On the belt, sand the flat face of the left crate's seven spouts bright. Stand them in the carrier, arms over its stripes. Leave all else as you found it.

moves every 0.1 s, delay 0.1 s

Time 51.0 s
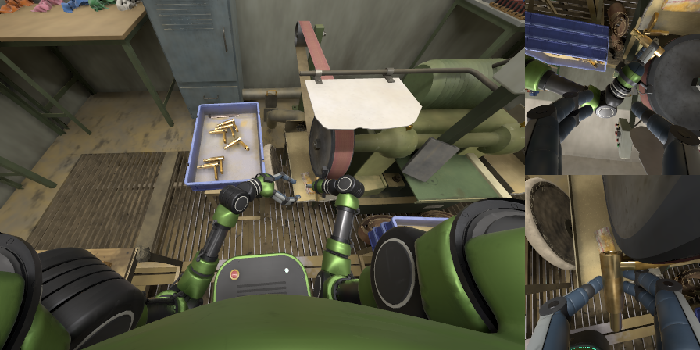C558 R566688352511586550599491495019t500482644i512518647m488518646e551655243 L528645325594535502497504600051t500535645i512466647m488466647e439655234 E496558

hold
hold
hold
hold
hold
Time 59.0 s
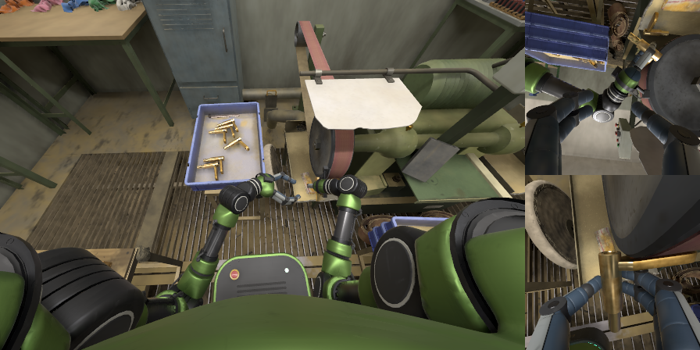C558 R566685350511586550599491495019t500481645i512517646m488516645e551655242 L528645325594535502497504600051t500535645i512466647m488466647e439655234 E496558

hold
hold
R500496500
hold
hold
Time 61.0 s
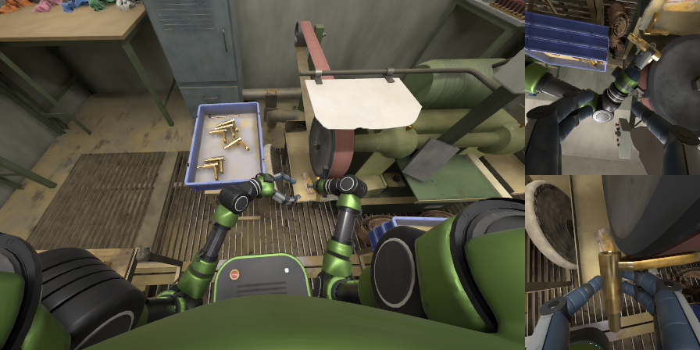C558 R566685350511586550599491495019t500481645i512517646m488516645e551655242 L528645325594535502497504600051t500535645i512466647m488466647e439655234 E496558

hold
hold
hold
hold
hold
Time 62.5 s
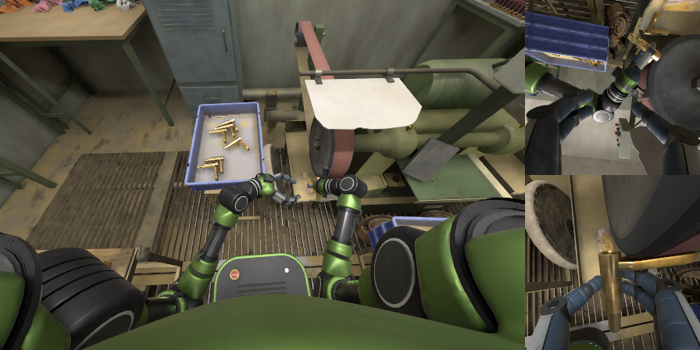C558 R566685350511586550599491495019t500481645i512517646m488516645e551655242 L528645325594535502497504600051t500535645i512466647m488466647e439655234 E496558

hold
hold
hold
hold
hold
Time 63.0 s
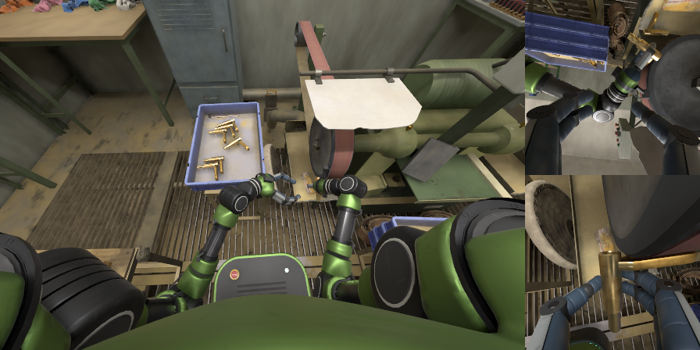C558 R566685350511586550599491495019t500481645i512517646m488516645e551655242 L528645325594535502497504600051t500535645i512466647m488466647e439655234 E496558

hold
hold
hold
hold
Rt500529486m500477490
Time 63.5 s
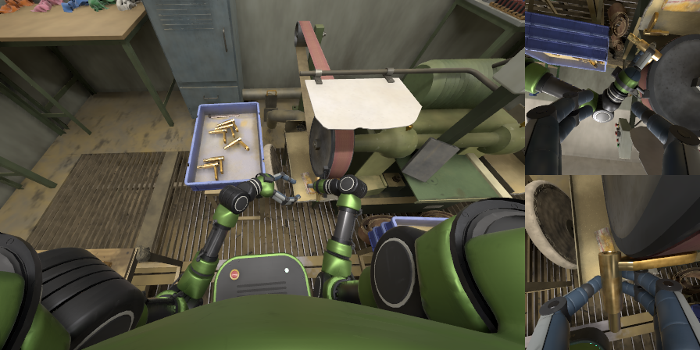C558 R566685350511586550599491495019t500481645i512517646m488516645e551655242 L528645325594535502497504600051t500535645i512466647m488466647e439655234 E496558

hold
hold
hold
hold
hold
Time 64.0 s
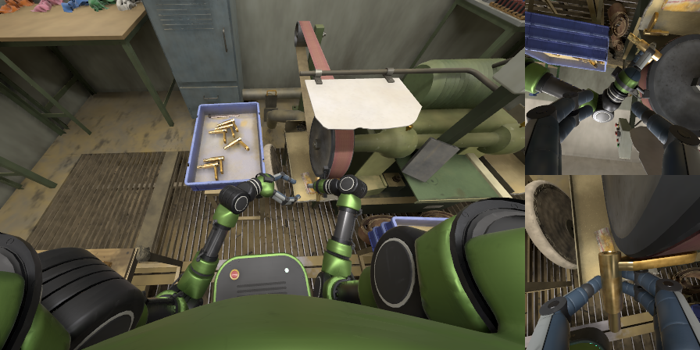C558 R566685350511586550599491495019t500481645i512517646m488516645e551655242 L528645325594535502497504600051t500535645i512466647m488466647e439655234 E496558

hold
hold
hold
hold
hold
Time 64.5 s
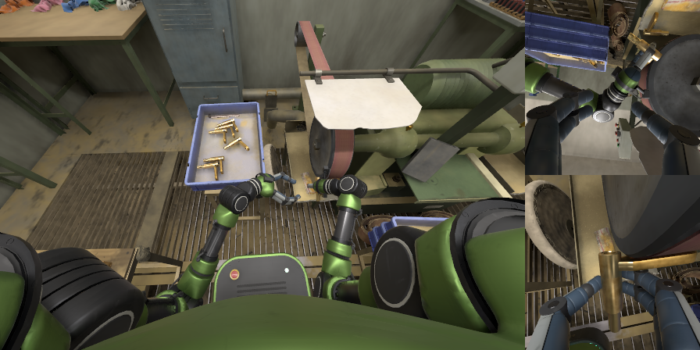C558 R566685350511586550599491495019t500481645i512517646m488516645e551655242 L528645325594535502497504600051t500535645i512466647m488466647e439655234 E496558

hold
hold
R500497500501499500500
R500497500501499501500
R500497501501498502500
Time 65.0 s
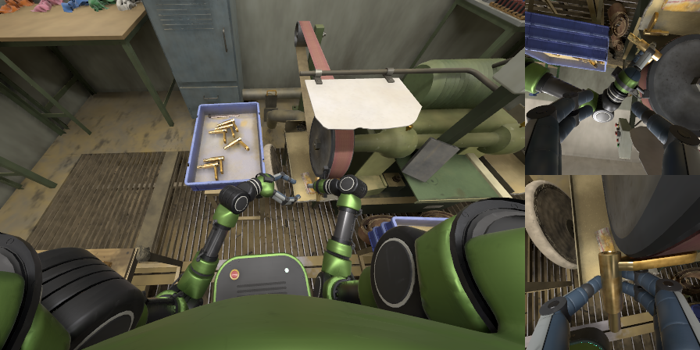C558 R566685350510586550599491496019t500481645i512517646m488516645e551655242 L528645325594535502497504600051t500535645i512466647m488466647e439655234 E496558

R500498501
hold
hold
R499496500501499500500
hold
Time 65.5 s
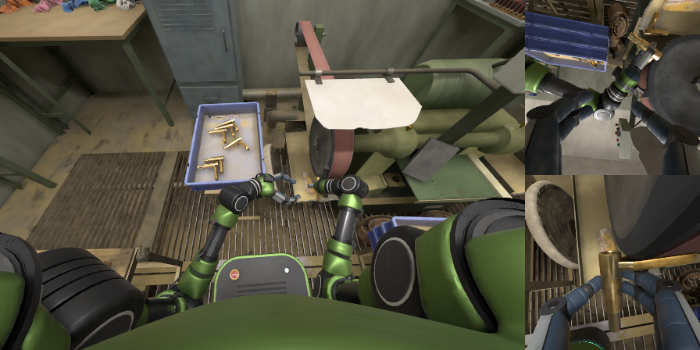C558 R566685350508586550600493497019t500481645i512517646m488516645e551655243 L528645325594535502497504600051t500535645i512466647m488466647e439655234 E496558

hold
hold
hold
hold
hold
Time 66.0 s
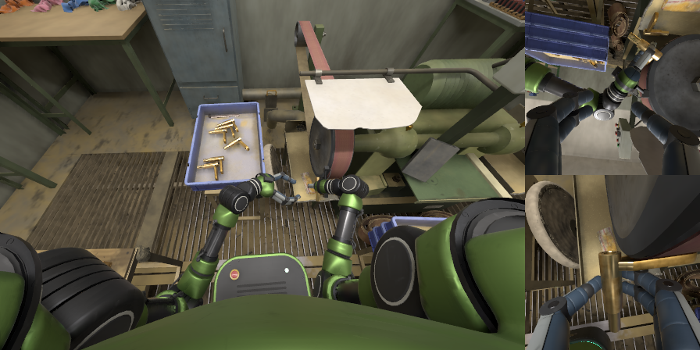C558 R566685350507586550600494497019t500481645i512517646m488516645e551655243 L528645325594535502497504600051t500535645i512466647m488466647e439655234 E496558

hold
hold
hold
hold
hold
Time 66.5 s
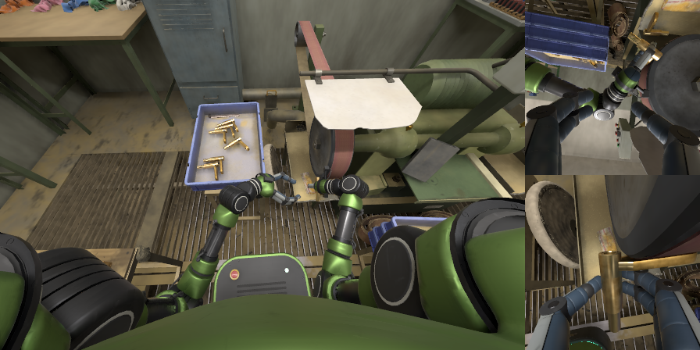C558 R566685350507586550600494497019t500481645i512517646m488516645e551655243 L528645325594535502497504600051t500535645i512466647m488466647e439655234 E496558

hold
hold
hold
hold
hold
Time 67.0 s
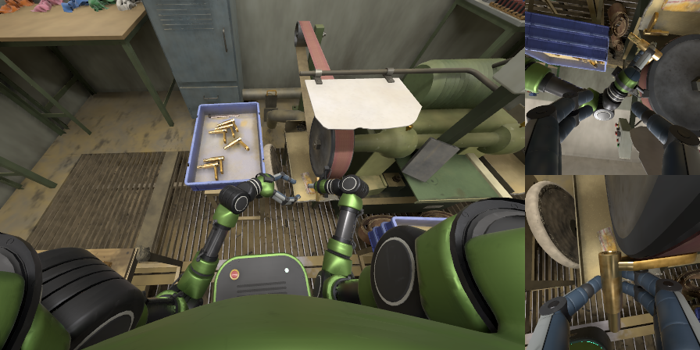C558 R566685350507586550600494497019t500481645i512517646m488516645e551655243 L528645325594535502497504600051t500535645i512466647m488466647e439655234 E496558

hold
hold
hold
hold
hold
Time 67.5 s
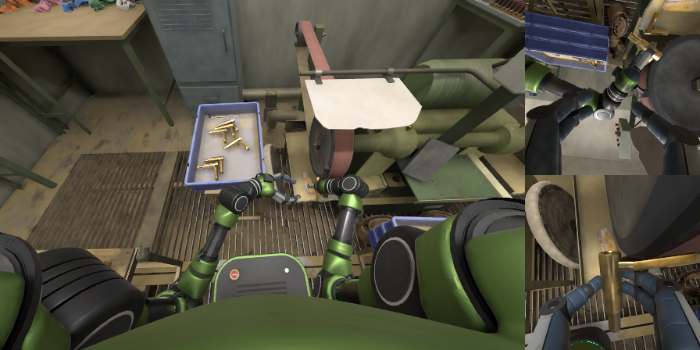C558 R566685350507586550600494497019t500481645i512517646m488516645e551655243 L528645325594535502497504600051t500535645i512466647m488466647e439655234 E496558

hold
hold
hold
hold
hold
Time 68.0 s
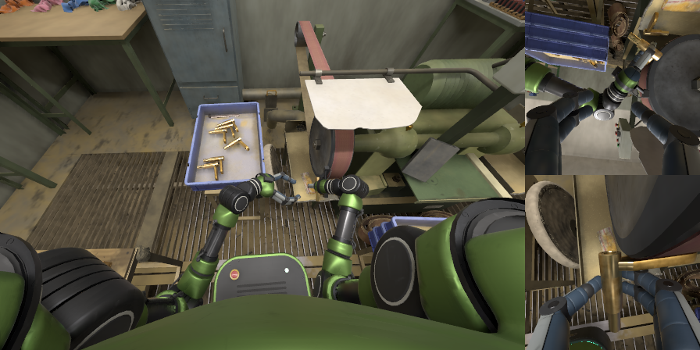C558 R566685350507586550600494497019t500481645i512517646m488516645e551655243 L528645325594535502497504600051t500535645i512466647m488466647e439655234 E496558

hold
hold
hold
hold
hold
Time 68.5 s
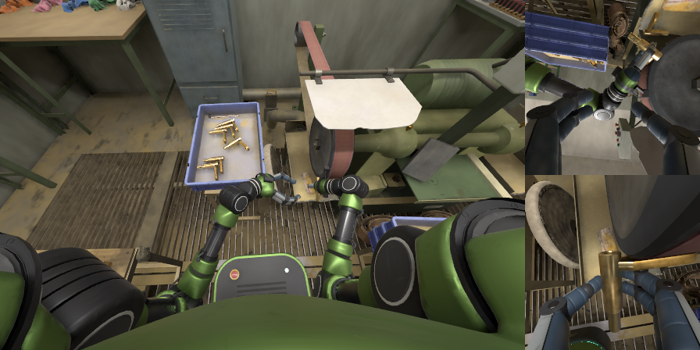C558 R566685350507586550600494497019t500481645i512517646m488516645e551655243 L528645325594535502497504600051t500535645i512466647m488466647e439655234 E496558

hold
hold
hold
hold
hold
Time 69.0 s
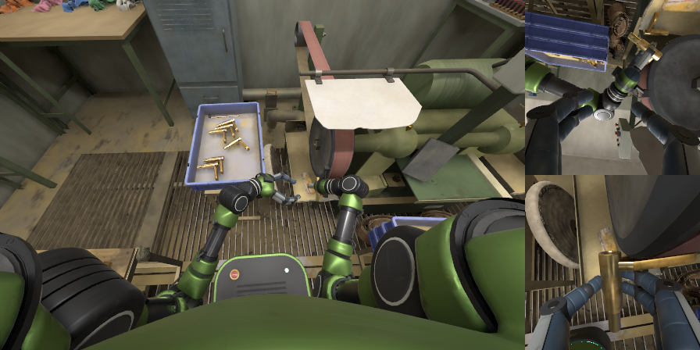C558 R566685350507586550600494497019t500481645i512517646m488516645e551655243 L528645325594535502497504600051t500535645i512466647m488466647e439655234 E496558

hold
hold
Ri500472485m500478491
hold
hold
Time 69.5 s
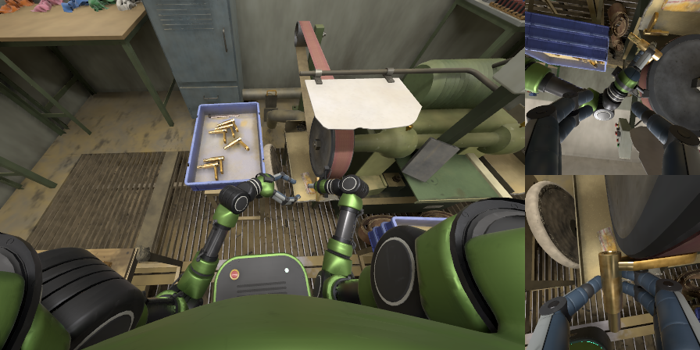C558 R566685350507586550600494497019t500481645i512517646m488517646e551655243 L528645325594535502497504600051t500535645i512466647m488466647e439655234 E496558

hold
hold
hold
hold
hold
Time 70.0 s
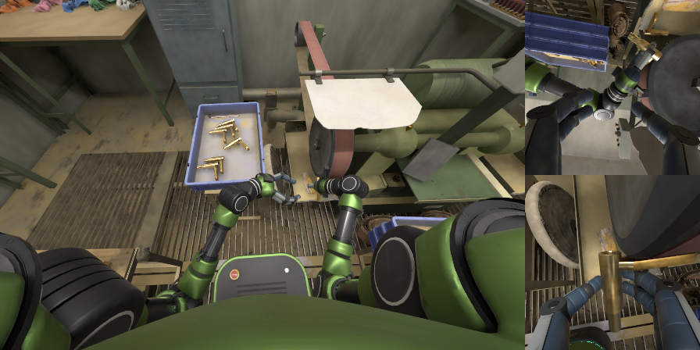C558 R566685350507586550600494497019t500481645i512517646m488517646e551655243 L528645325594535502497504600051t500535645i512466647m488466647e439655234 E496558

hold
hold
hold
hold
hold
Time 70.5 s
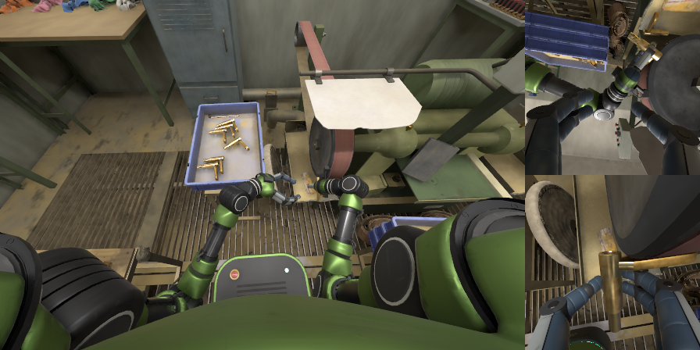C558 R566685350507586550600494497019t500481645i512517646m488517646e551655243 L528645325594535502497504600051t500535645i512466647m488466647e439655234 E496558

hold
hold
hold
hold
hold
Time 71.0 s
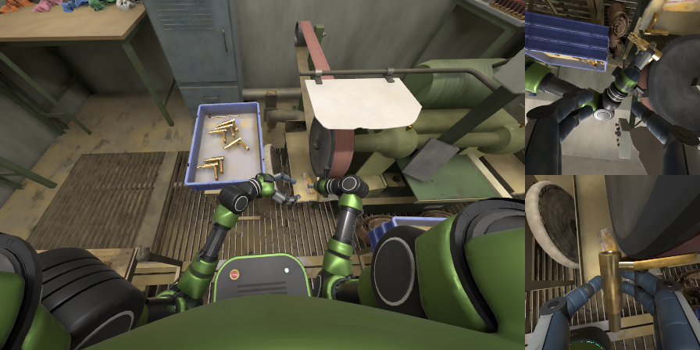C558 R566685350507586550600494497019t500481645i512517646m488517646e551655243 L528645325594535502497504600051t500535645i512466647m488466647e439655234 E496558

hold
hold
hold
hold
hold
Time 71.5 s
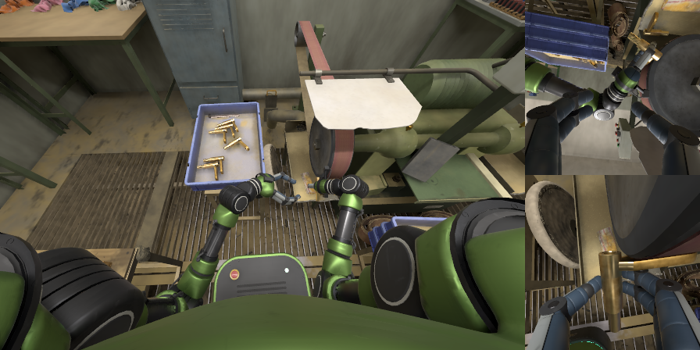C558 R566685350507586550600494497019t500481645i512517646m488517646e551655243 L528645325594535502497504600051t500535645i512466647m488466647e439655234 E496558

hold
hold
hold
hold
hold
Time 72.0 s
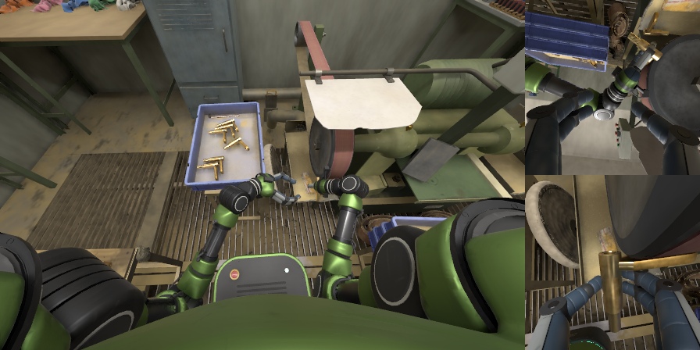C558 R566685350507586550600494497019t500481645i512517646m488517646e551655243 L528645325594535502497504600051t500535645i512466647m488466647e439655234 E496558

hold
hold
hold
hold
hold
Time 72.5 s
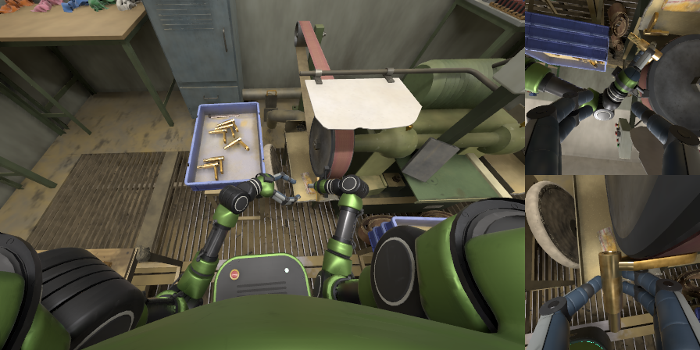C558 R566685350507586550600494497019t500481645i512517646m488517646e551655243 L528645325594535502497504600051t500535645i512466647m488466647e439655234 E496558

hold
R500497500
R500499502
R500501503
R500503504
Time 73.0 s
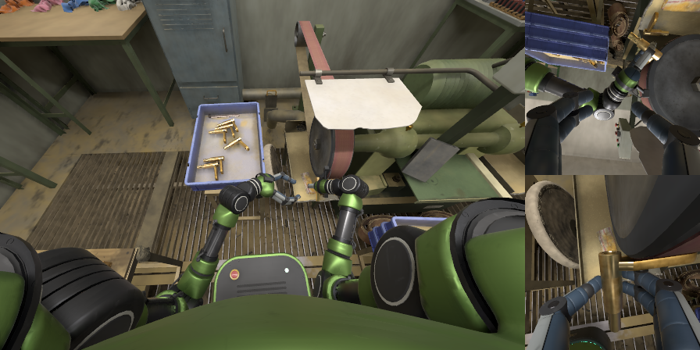C558 R566685350507586550600494497019t500481645i512517646m488517646e551655243 L528645325594535502497504600051t500535645i512466647m488466647e439655234 E496558

R499504504
R499504505
R499504505
R499504505
R500504505
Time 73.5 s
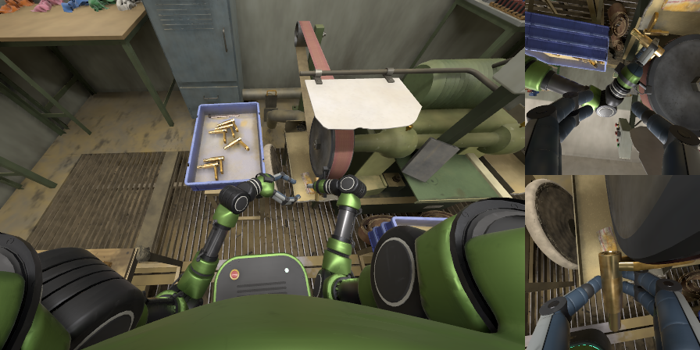C558 R566688352507586550600494497019t500481645i512517646m488517646e551655244 L528645325594535502497504600051t500535645i512466647m488466647e439655234 E496558

R500504505
R500504505
R499504505
R499503505
hold
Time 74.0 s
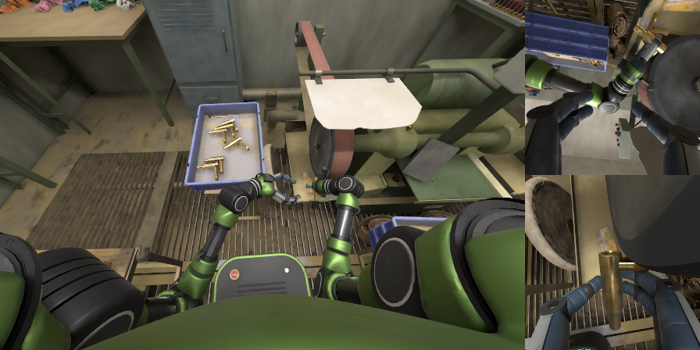C558 R566691354507586550600494497019t500481645i512517646m488517646e552655245 L528645325594535502497504600051t500535645i512466647m488466647e439655234 E496558

R500499502
hold
R500496500500500499500
hold
R499496500
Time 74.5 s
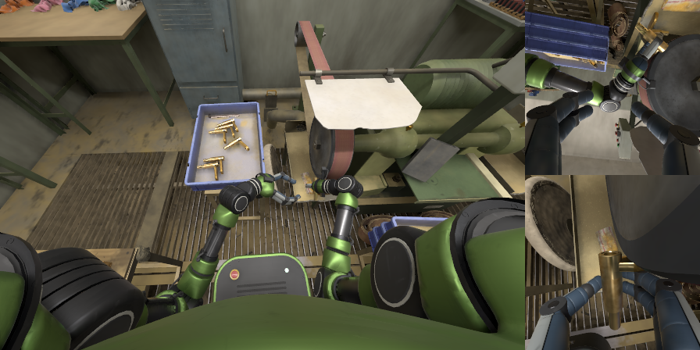C558 R566693354507586550600494497019t500481645i512517646m488517646e552655245 L528645325594535502497504600051t500535645i512466647m488466647e439655234 E496558

hold
hold
hold
hold
hold
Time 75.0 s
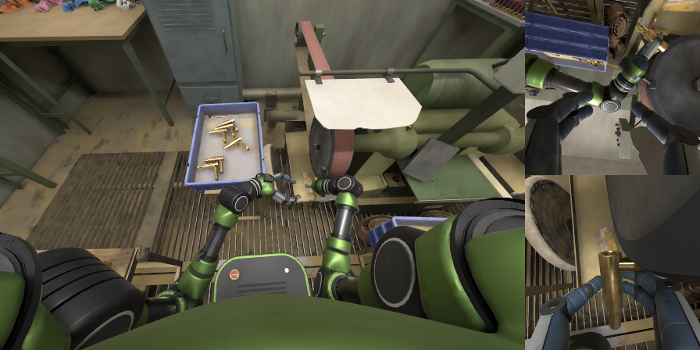C558 R566693354507586550600494497019t500481645i512517646m488517646e552655245 L528645325594535502497504600051t500535645i512466647m488466647e439655234 E496558

R500495499
R500494499
R500492498
R500492498
hold
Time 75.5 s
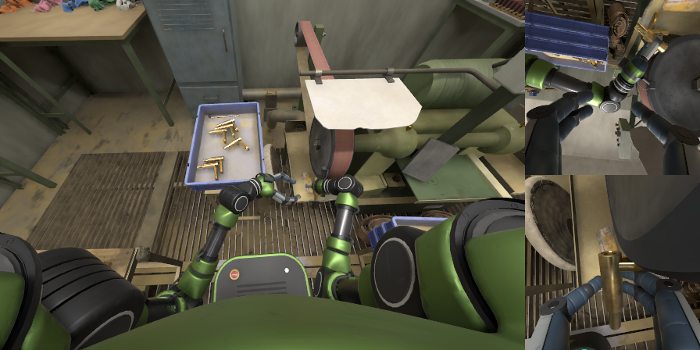C558 R566692354507587550600494497019t500481645i512517646m488517646e552655245 L528645325594535502497504600051t500535645i512466647m488466647e439655234 E496558

hold
hold
hold
hold
hold
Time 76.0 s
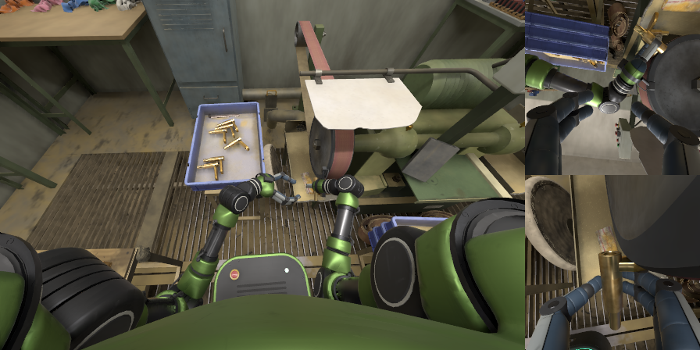C558 R566691354507587550600494497019t500481645i512517646m488517646e552655245 L528645325594535502497504600051t500535645i512466647m488466647e439655234 E496558

hold
hold
hold
hold
hold
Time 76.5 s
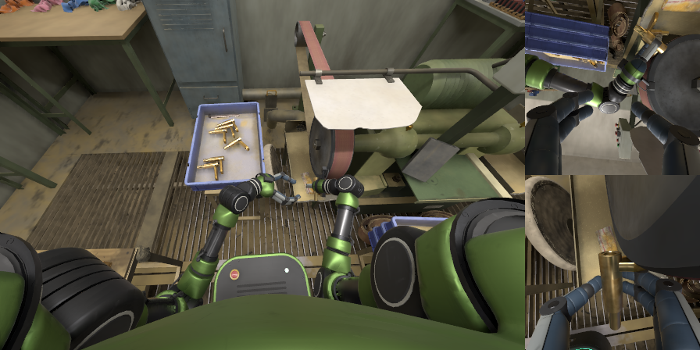C558 R566691354507587550600494497019t500481645i512517646m488517646e552655245 L528645325594535502497504600051t500535645i512466647m488466647e439655234 E496558

hold
hold
hold
Rt500529485i500472486m500477489
hold
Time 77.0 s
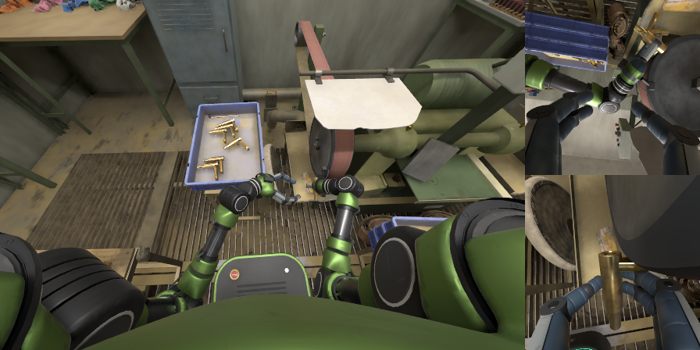C558 R566691354507587550600494497019t500481645i512517646m488517646e552655245 L528645325594535502497504600051t500535645i512466647m488466647e439655234 E496558

hold
hold
hold
hold
hold
